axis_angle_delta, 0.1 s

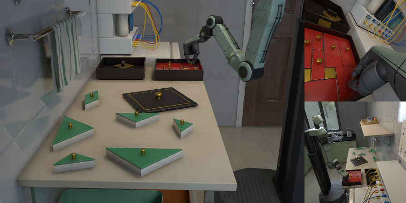R 416 -356 857, 3 -4 -100, 82 -57 4, 2, tips 20 40 148, 22 67 150, 8 54 76, -13 51 68. Base. Camera 415 1610 1332, 10 -93 -34, -99 -11 0

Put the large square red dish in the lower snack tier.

position: 0.0 0.0 -0.3; rotation: -0.21 0.66 0.72 0.2; gripper: 0.0; thumb: 0.1 0.8 -0.2; index: 0.1 -0.8 -0.2; middle: 0.0 0.0 0.0; ring: 0.0 0.0 0.1
